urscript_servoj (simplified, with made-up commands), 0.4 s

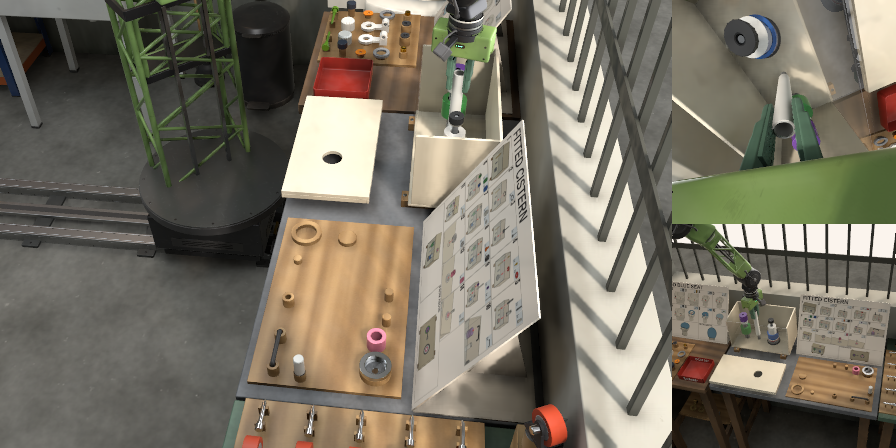R joints -14 48 102 0 30 72, 846 201 973, 0 0 -100, -84 -53 0, 21. Torso joints 783. Base. Camera 1702 -682 1819, -58 39 -71, 58 82 -2
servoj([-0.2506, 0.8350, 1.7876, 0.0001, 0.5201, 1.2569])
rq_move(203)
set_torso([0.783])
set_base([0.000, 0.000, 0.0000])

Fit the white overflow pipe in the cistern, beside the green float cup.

servoj([-0.2505, 0.8678, 1.7879, 0.0001, 0.4878, 1.2568])
rq_move(227)
